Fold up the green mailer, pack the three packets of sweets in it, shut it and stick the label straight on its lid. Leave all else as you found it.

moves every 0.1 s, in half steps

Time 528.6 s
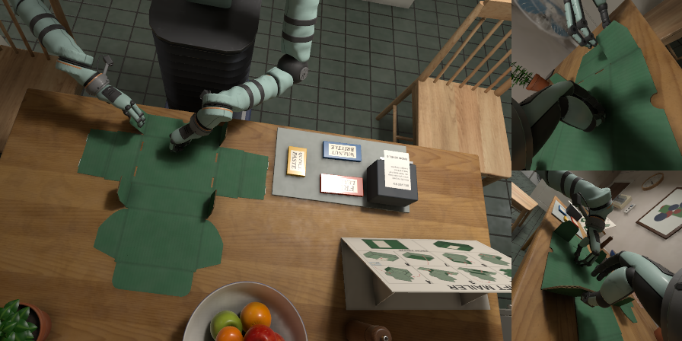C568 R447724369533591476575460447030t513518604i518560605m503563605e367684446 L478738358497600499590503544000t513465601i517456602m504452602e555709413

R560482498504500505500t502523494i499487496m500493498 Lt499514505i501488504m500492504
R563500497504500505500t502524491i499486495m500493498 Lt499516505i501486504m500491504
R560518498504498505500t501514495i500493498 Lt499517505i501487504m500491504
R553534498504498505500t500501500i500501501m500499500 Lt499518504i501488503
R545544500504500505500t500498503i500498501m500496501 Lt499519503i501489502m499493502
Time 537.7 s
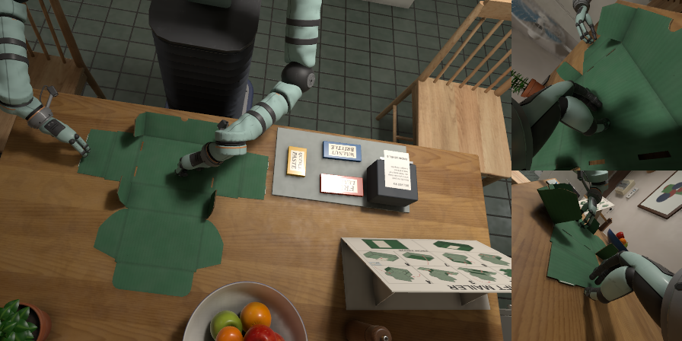C568 R410737349528594481577466446015t513526604i518553605m503554605e369683436 L487738339499600499597501525024t513477603i517441605m504439605e556700398

R513500499
R520498498
R520498498t500499500
R517496499t500499500
R513496499
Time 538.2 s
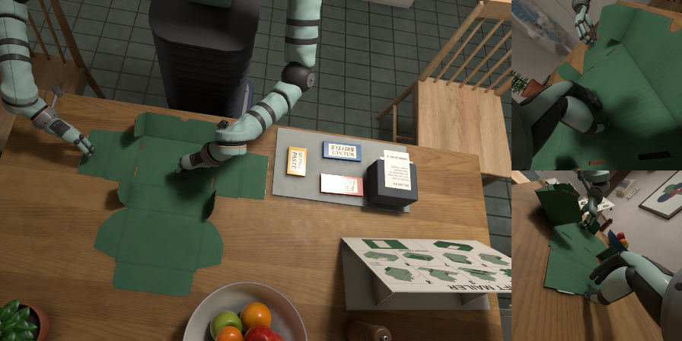C568 R413736349528594481577466446020t510521605i518553605m503554605e369683436 L487738339499600499597501525025t513477603i517441605m504439605e556700398

R507494500
R507490500t503504500
R507484500t504505500
R507480500t505507499
R507476500t506508499
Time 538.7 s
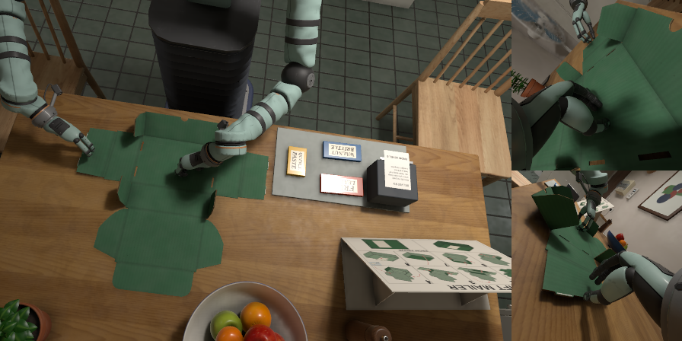C568 R413733349528594481577466446021t510520605i518553605m503554605e368681436 L487738339499600500597501525025t513477603i517441605m504439605e556700398

R510474499t506509498
R514472500t507510498
R517470499t507511498
R523470498t508512498
R530472498t508513498
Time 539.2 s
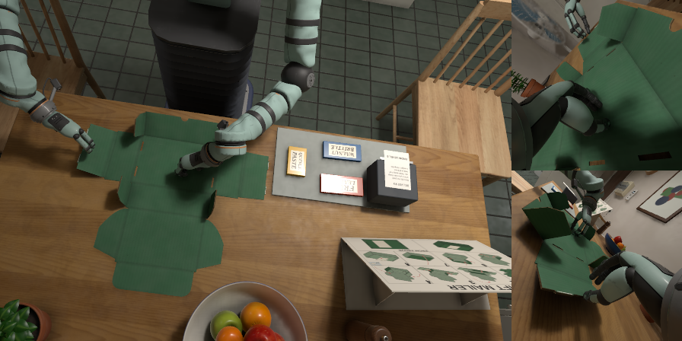C568 R416726348527594481577467446021t511520605i518553605m503554605e366677435 L487738339499600499597501525025t513478603i517442605m504439605e556700398

R534474498t508514497
R536474495t502505499
R540476497t497496501e498486485
R543482496t496494501e500490481
R533486497500498500500t497492501i500503500m500502500e503496483
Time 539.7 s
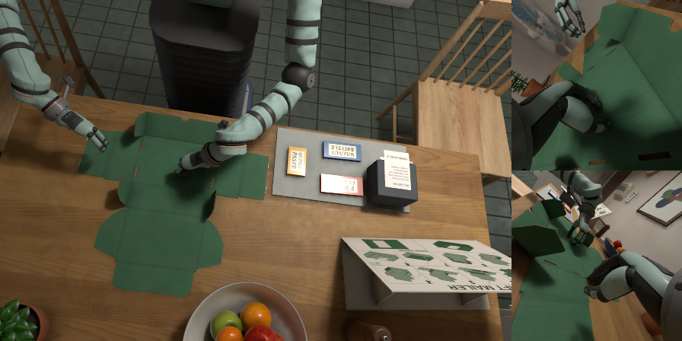C568 R427721347528594481577466446014t514527604i518553605m503554605e366674431 L487738339499600500597501526025t513477603i517441605m504439605e556700398

R486486500500488500500e499496497
R436490504501478498500m500503500
R423522506499472497500t499496500i500503500m500503500
R434556503498470496500
R463570503499468494500
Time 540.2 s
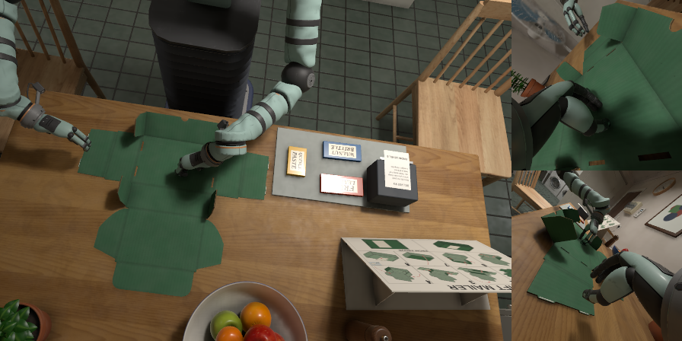C568 R412728349534593487586464465024t513521604i518558605m503558605e368678430 L487738339499600499597501526025t513478603i517442605m504439605e556700398

R492564502497470493500
R503536499498482496500
R503510499500494500500
R502500501
hold
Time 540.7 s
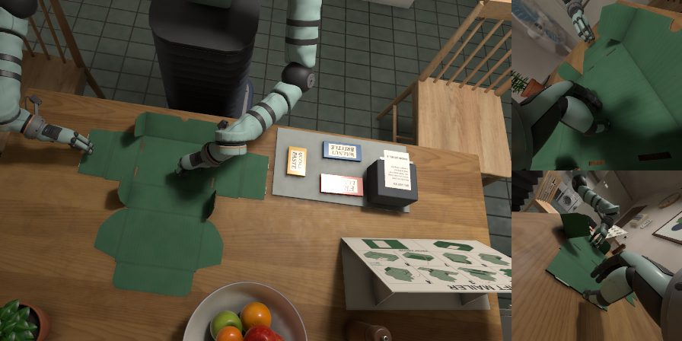C568 R412735349538592490589461476025t513520604i518558605m503558605e374683425 L487738339499600500597501526025t513478603i517442605m504439605e556700398

hold
hold
hold
R503498502
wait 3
R500496500501512503500t500505500i500496500m500496500
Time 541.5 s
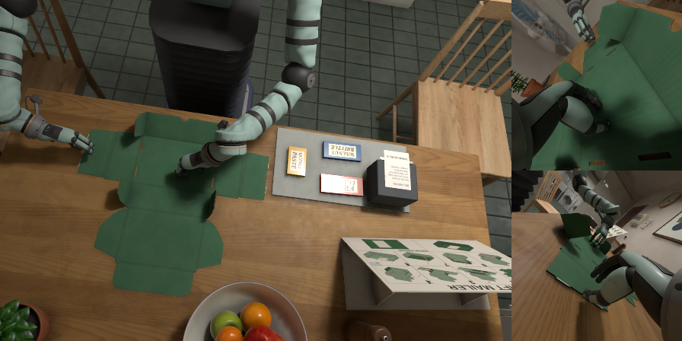C568 R412735349538592490589461476025t513520604i518558605m503558605e374683425 L487738339499600500597501526025t513478603i517442605m504439605e556700398

R499498502502526504500
R499498502501530503500t500502500i500498500m500498500
R499498502500530504500t501508498i499496499m500498499
R499500502501530506500t500501500i500499500m500499500
R499500502502528504500t500506498i500496499m500498499
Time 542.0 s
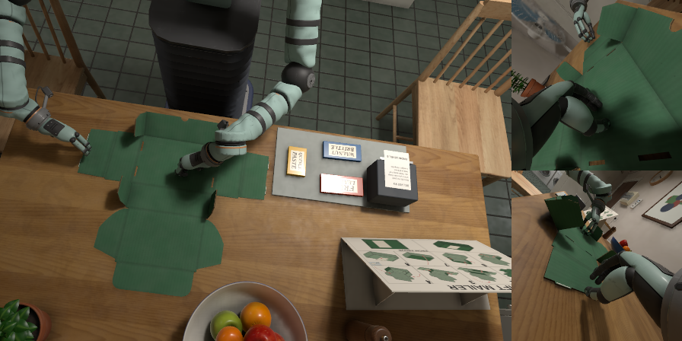C568 R411735349530594482580465452014t513527603i518553605m503554605e369682435 L487738339499600500597501526025t513478603i517442605m504439605e556700398

R501506503501518503500t501512496i500492497m501495498e491494514
R502512501t500498501i500501501m500500501
Rt500500501i500500501m500500501
Rt499492503i500505502m500502502
R502498501m500501500
Rt500496501m500501500
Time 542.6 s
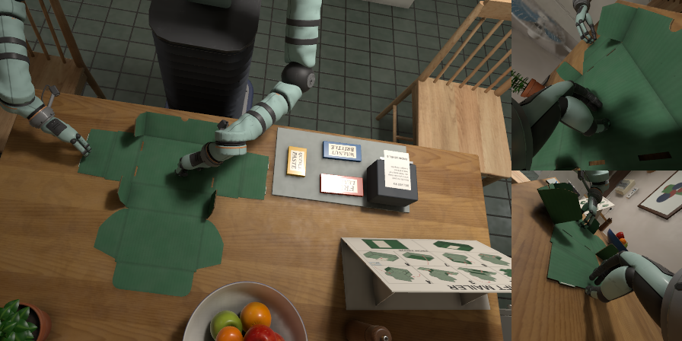C568 R410737349528594480577466446014t513527604i518553605m503553605e368682437 L487738339499600500597501525025t513478603i517442605m504439605e556700398

hold
R510498499t500498500
R517498499501500498500t500498500
R519498500t500498500
R517496499500500500500
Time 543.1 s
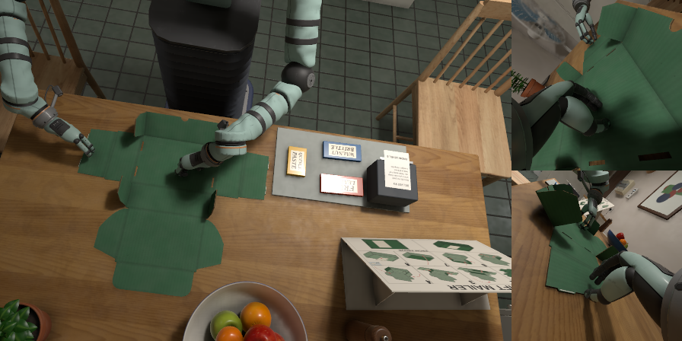C568 R413736349528594480577466445019t510522605i518553605m503554605e369682436 L487738339499600499597501525025t513478603i517442605m504439605e556700398

R513496499
R507494500t504503500
R504490500t505505499
R504486500t505507499
R507480500t506507499
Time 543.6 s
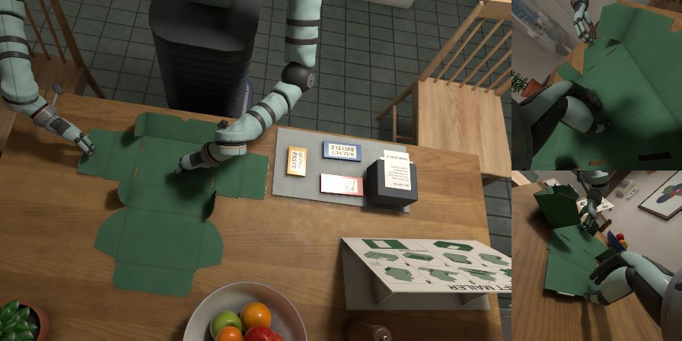C568 R413734349528594480577466446020t510520605i518553605m503554605e368681436 L487738339499600500597501525025t513478603i517442605m504439605e556700398

R510476499t506508499
R512476500t507509499
R514474500t507510498
R518470497t508511498
R521470497t508512498
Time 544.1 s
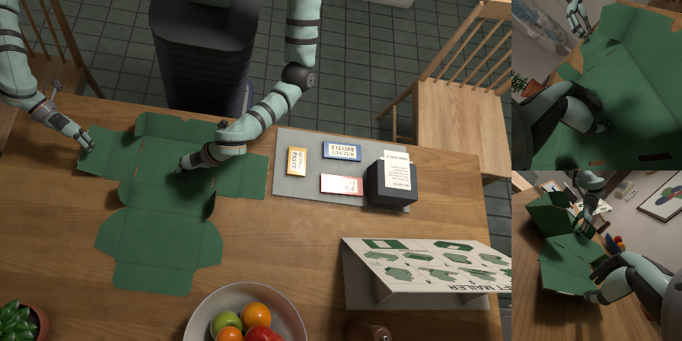C568 R415727349527594480577466446021t511520605i518553605m503554605e366677436 L487738339499600499597501525025t513478603i517442605m504439605e556700398

R527472498t508513498
R534474498t508514497
R543478496
R550482496t509515496
R553490495t509515496e504496479
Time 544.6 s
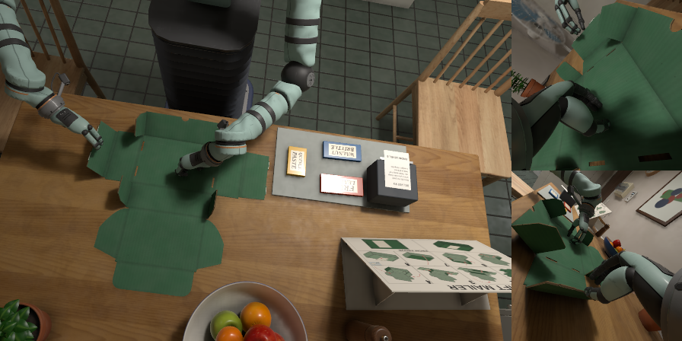C568 R424720348527594480577467446010t515531603i518554605m503554605e364673433 L487738339499600499597501525025t513478603i517442605m504439605e556700398

R541496495499498497500t507508498i500503500m500503500
R489490498499488497500t502497501
R437488503501478498500t496490503
R423522506499472497500t494487502i500503500m500503500
R433558505498468496500t495489502
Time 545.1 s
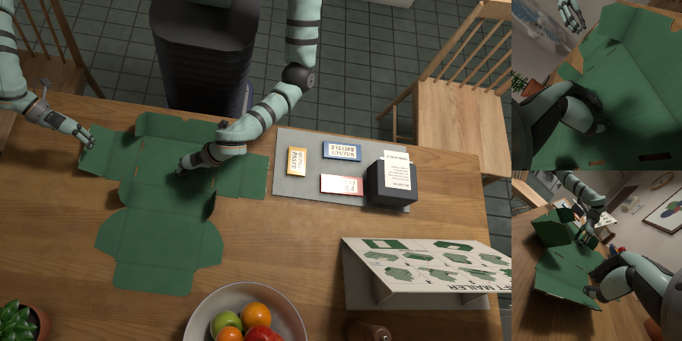C568 R415724349532594485585465460020t515525604i518557605m503557605e366675432 L487738339499600499597501526025t513478603i517442605m504439605e556700398

R463570503497468493500t497493501
R492562502497470493500
R502536501499482497500
R504512500
hold
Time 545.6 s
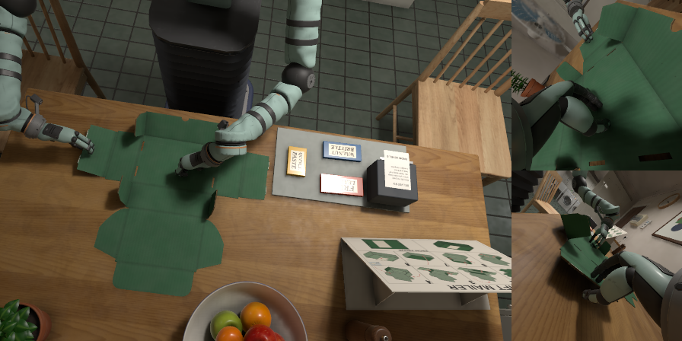C568 R412735349538592490588460476026t513520605i518558605m503559605e373683426 L487738339499600500597501526025t513478603i517442605m504439604e556700398

R502498501
R504498500499498502500t500501500i500499500m500499500
R523494498500488500500
R540490497499478497500t500505500i500497500m500497500
R538482496499478497500t500505499i500498500m500499500
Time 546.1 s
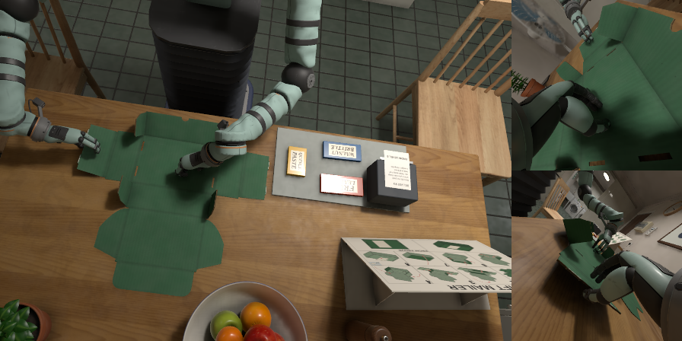C568 R417733349540591493590459486022t513522605i518557605m503557605e375683422 L487738339499600500597501526025t513478603i517442605m504439604e556700398

R531476496499482497500t500514496i500492498m500496499
R520478498499490497500t502522492i499486496m500493498
R513482499t503530486i499481492m500490496
R507490500500498500500t503524487i499485493m500492496
Rt503521489i499484492m500493497
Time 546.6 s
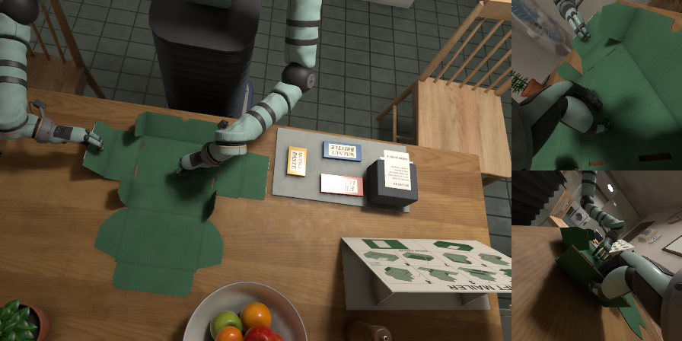C568 R421729349542591496590458492000t513538600i517548603m503549602e377682419 L487738339499600500597501526025t513478603i517442605m504439604e556700398

Ri500483492
Ri498482492m501493498
Rt502523487i496482492m501493498
R503496499501500503500i500481491
R515490498502500515500
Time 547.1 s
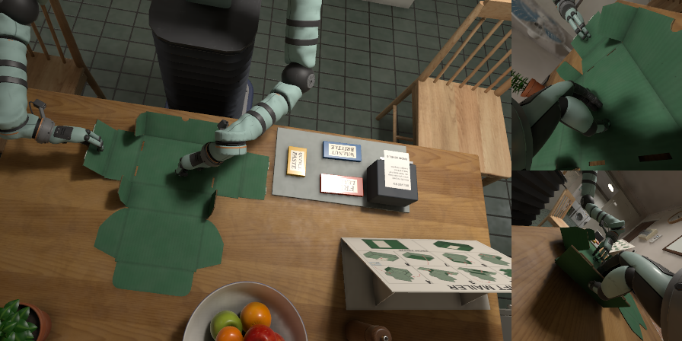C568 R422729349540592496591460492000t514538601i518548604m504548603e377682419 L487738339499600500597501526025t513478603i517442605m504439604e556700398

R530486498502500530500t503524486i498480490m500492497e487468487
R537480497504500535500e488462481
R537472497503500533500e493464477
R533464497503500525500
R530456498503500518500
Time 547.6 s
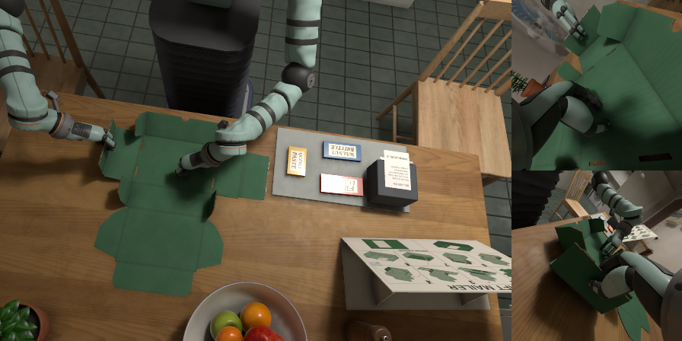C568 R429722348512599499599488491000t514539601i519547604m503548604e374672414 L487738339499600500597501525025t513478603i517442605m504439604e556700398

R533454497502500515500t503522487i498479489m500491495
R540454497500500514500
R548458495501500513500
R555464495503500514500
R561472493501500517500
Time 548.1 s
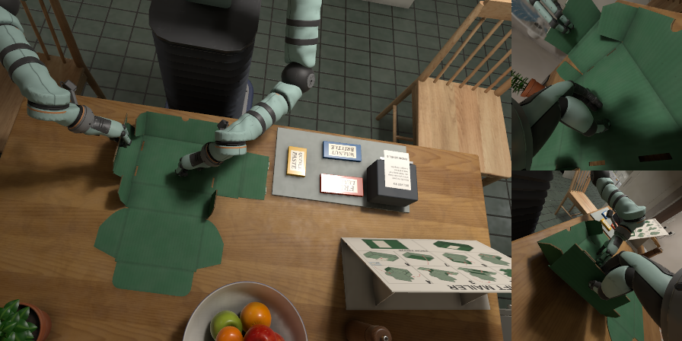C568 R441712347498600500600502491000t513539601i516547604m502548604e376664406 L487738339499600500597501526025t513478603i517442605m504439604e556700398

R561478493500500519500
R540484497501500513500
R515490498
R503492499
hold
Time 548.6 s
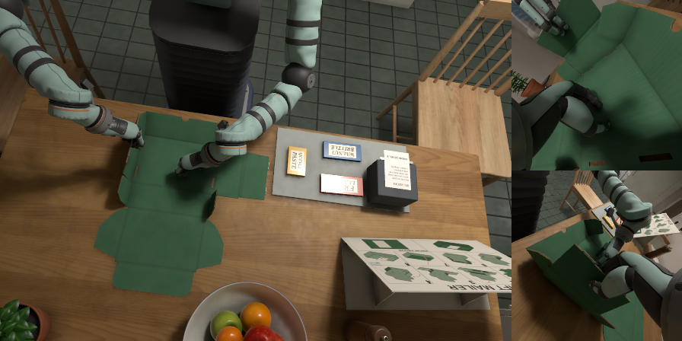C568 R447711346490600501599510491000t513539601i516547604m502548604e381661400 L487738339499600500597501525025t513478603i517442604m504439604e556700398

hold
R486496500499500490500t502517491i500484492m501493496
R467496503498500480500t501506498i500494498m501498499
R456496506497500475500t500499500i498501500m500501500
R454496506497500475500i496502500m500502500
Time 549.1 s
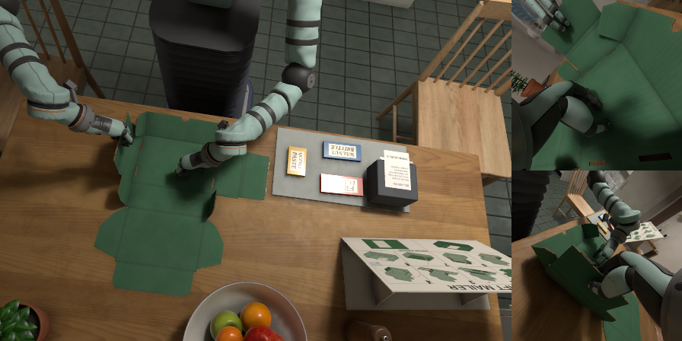C568 R440711347506600499599494491000t514536602i517549605m503549604e376664406 L487738339499600500597501525025t513478603i517442605m504439604e556700398

R455496504497500475500t499499499i499502500m499502500
R459492505499504476500t500501499i500499500m499500500
R477468509500518486500t500498500i499502500m500503500
R498450515502534497500t499487501i500509500m500509500
R514464523505542503500t499476502i500515500m501514500
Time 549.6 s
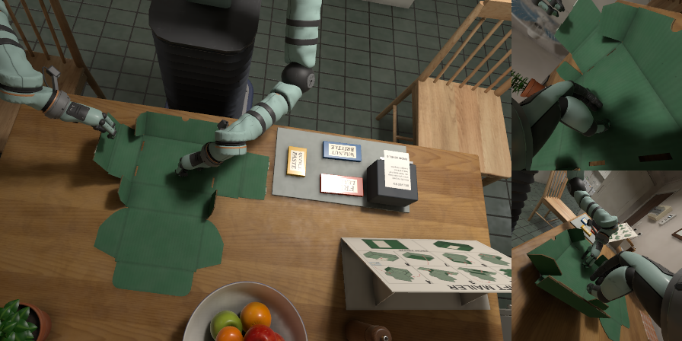C568 R434703350518598496594481473013t513529602i516555605m502556604e368664417 L487738339499600500597501525025t513478603i517442605m504439604e556700398

R525490532504542505500t500476502i501519500m501517501
R537504540502542504500t500478502i501520501m501519501
R549506545503542502500t500481501i501519500m501519500
R557506548503540502500t500481500i501518499m501519500
R561508546503540502500t500485499m500514500
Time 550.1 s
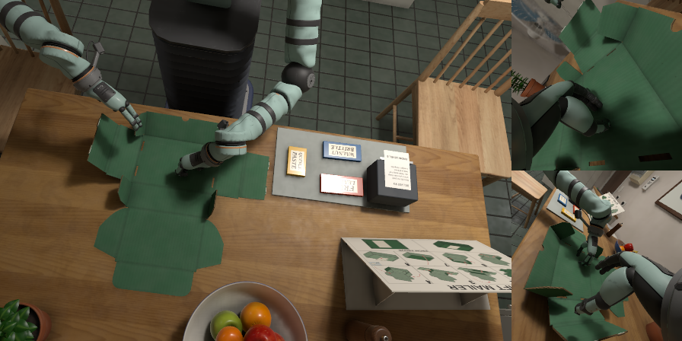C568 R446705362512599493577486438076t512496605i518585605m503584605e364659422 L487738339499600500597501525025t513478603i517442605m504439604e556700398

R559510535503542502500i500507499m500508500
R554514522503544502500t500496499
R558520517502544504500
R561526515502544504500
R559534511502544504500
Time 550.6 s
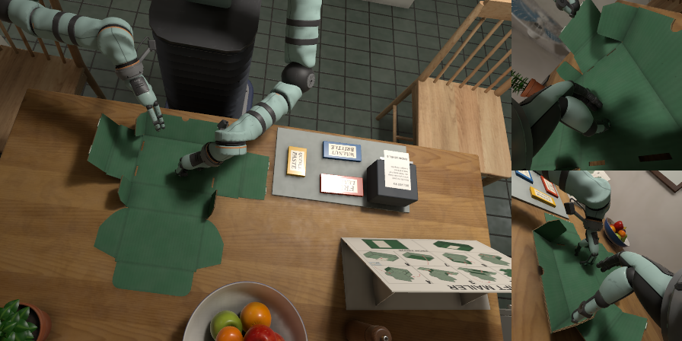C568 R461711368507599491546489412081t512489603i517588605m503589605e375676416 L487738339499600500597501525025t513478603i517442605m504439604e556700398

R553542510502542504500
R542548508502542504500
R530558505502540504500
R515578502502526504500
R504588498e514524516
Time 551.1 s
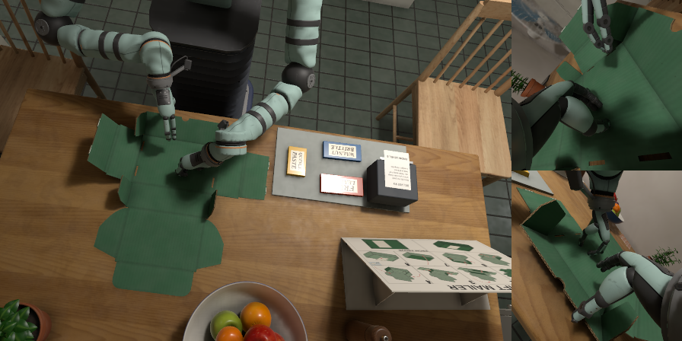C568 R470728369502600492516492402081t512489603i517588605m503589605e394695416 L487738339499600500597501525025t513478603i517442605m504439605e556700398

R498556485502502501500e501502498
R497510472e501490487
R496480469e500484481
R497468467e501482477
R496466462t499506502e502482475
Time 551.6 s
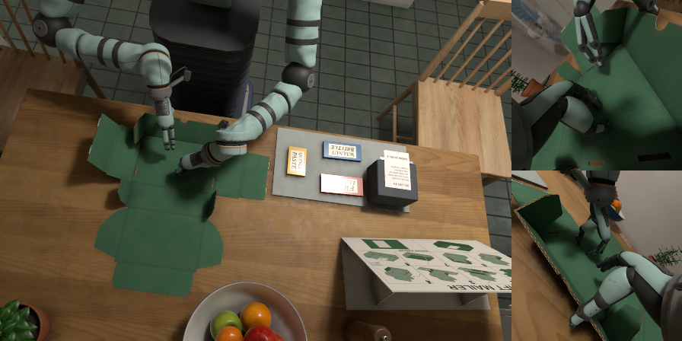C568 R469727362502600492515492401081t513485602i517588605m503589605e394693413 L487738339499600500597501526025t513478603i517442605m504439604e556700398

R496472462t499507503e503480476
R496478462t499508503e502482478
R496486465502502501500e506484480
R496506476515504502500t499507502
R497524489528506504500t499506502
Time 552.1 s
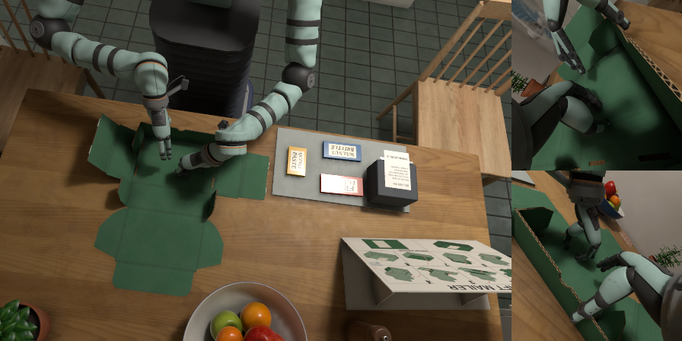C568 R468725354500600500513500401081t513489603i517588605m503589605e396689407 L487738339499600500597501525025t513478603i517442605m504439604e556700398

R497536501535508505500t499506502
R497540505537510505500
R496538507534510502500
R496534507529508502500t500506502
R497526505518504502500
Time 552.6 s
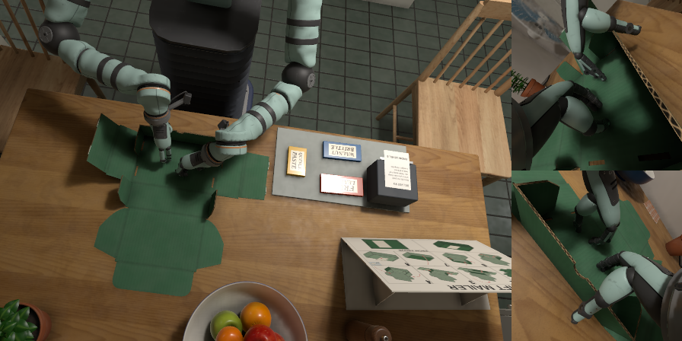C568 R468734357499596529505529404081t512488603i517588605m503589605e402689404 L487738339499600499597501526025t513478603i517442605m504439605e556700398

R497522501509502501500
hold
hold
Rt501508503 L508476491499510497500
Rt501509503 L512438477495520497500
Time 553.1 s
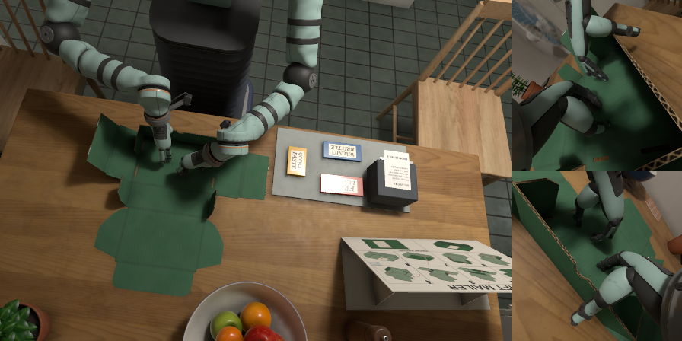C568 R468734357499596529505529404081t512486602i517588605m503589605e402689403 L488734338500600498598500521029t513481604i517439605m504439605e557699397

L516418460491524499500m500500501
Rt501512504 L525422449491524499500t500499501i500502500m500502501
Rm500501501 L535438437491522499500t500497500m500500501
Rt501512503 L543458428491522499500t500489498i500508498m500503499
L546476423491524499500t500499500i500501500m500502500
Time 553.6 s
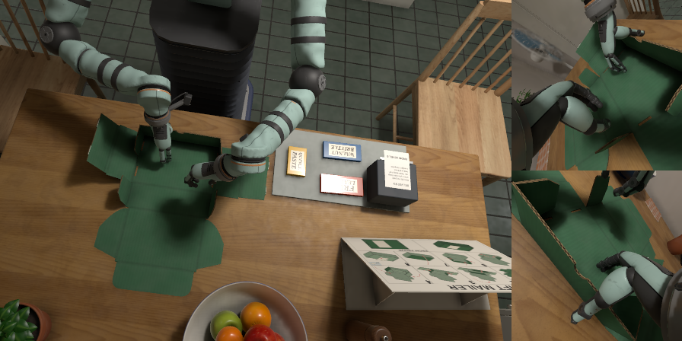C568 R468734357499596529505529404081t513490603i517588605m503589605e402689404 L497717321499599489600501498021t513476604i517444605m504441605e558686384

Rt501511503 L548492424491522499500t500499500i500502500m500503500
L529520450494512498500t500500501m500501500
R496518502m501503501 L508542479t501490498i500507499m500503499
L500544493t500497500i500504500m500505500
L500534496t499497500i500504500
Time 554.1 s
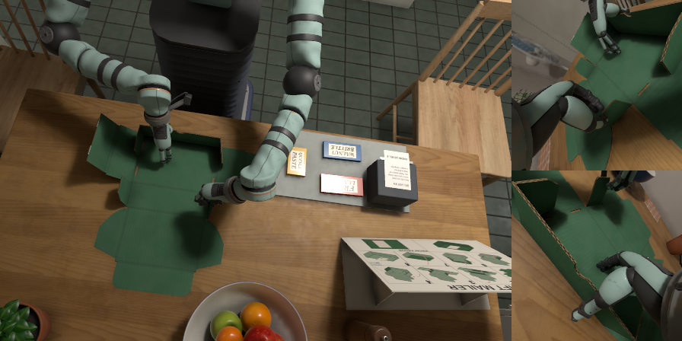C568 R468734357499596528505528404081t513491604i517588605m504589605e402689404 L502725312499599486599500490013t513472604i517448605m504445605e553680380

Rt500508502 L500520496t499505501m500504501
Lt500496499i500503499m500502499
Rt500507502 L498500499t502483494i500511496m500505497
Rm500503500 Lt500496501i500503501m500504500
Rt500506501
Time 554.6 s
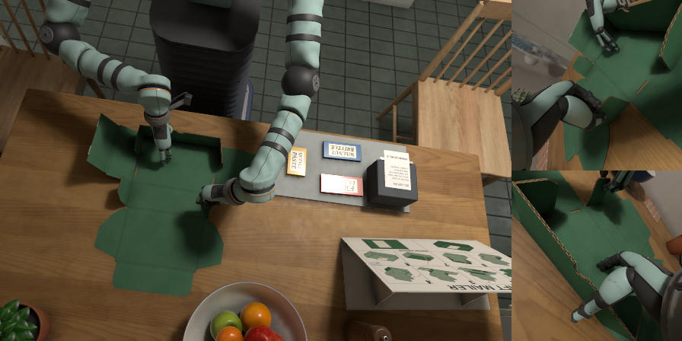C568 R468734357499596528505528404081t513490603i517588605m504589605e402689404 L502726312499599486600500490003t513467603i518453605m504451604e552680380

Rm500504500 Lt499508502i500495501m500502501
Lm500504500
Li500496500m500505500
Lm500505500
Rt500503500m500506500 Lt501493498i500503499m500501499
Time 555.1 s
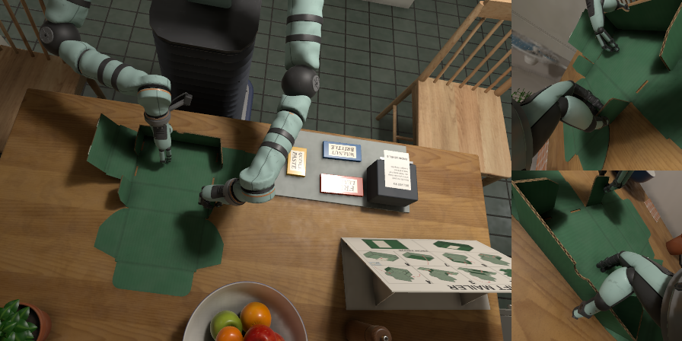C568 R468734357499596528505528404081t513493604i517588605m504588605e402689404 L502726312499599486600500490009t512474605i517448605m504456605e552680380

Rt499501499 Lt502479493i500512496m500504497
Lt500495500i500505500m500502500
Rm500507500 Lt500504501m500499500
Lt501495499i499500500m500503499
Lt503479491i499509495m500506497
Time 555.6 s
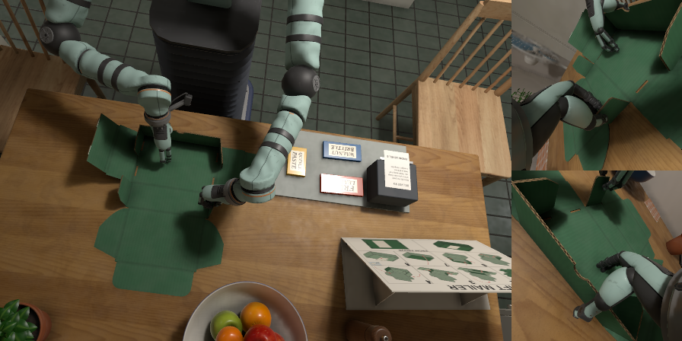C568 R468734357499596528504528404081t513494603i517588605m504588605e402689404 L502726312499599486600500490000t513468604i517455604m503456605e552680380

Rm500508500 Lt504468482i499517490m501510495
Lm501511494
Rt500500501m500509500 L499498502t504471483i499517491m501513493
L496496514490500501500m499513493
Rm500510500 L494494529477500502500
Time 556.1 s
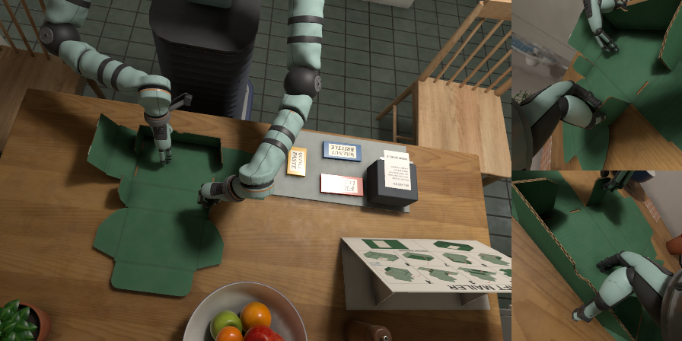C568 R468734357499596528504528404081t513491603i517588605m504587606e402689404 L502725313498598480600500490000t513466603i518456603m502456605e554683381

L498496537472500503500
Rm500511499 L502502539470500502500
L504510543467500503500e533558564
Rm499512498 L503514544467500503500e529560570
L506520544470500502500e525552570
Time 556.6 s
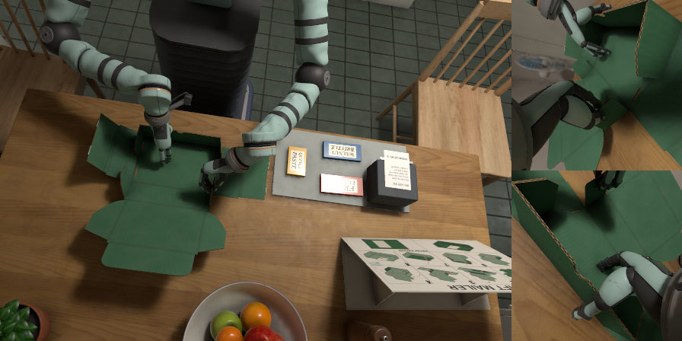C568 R468734357499596528504528404081t513493603i517588605m504589606e402689404 L502724323495586450600500491000t510465603i518456603m502456605e565697397

Rm499512498 L505524541472502503500
L505526536475502503500
Rt501501500 L504528531478500501500
L505530527484500499500
L502532523488500500500
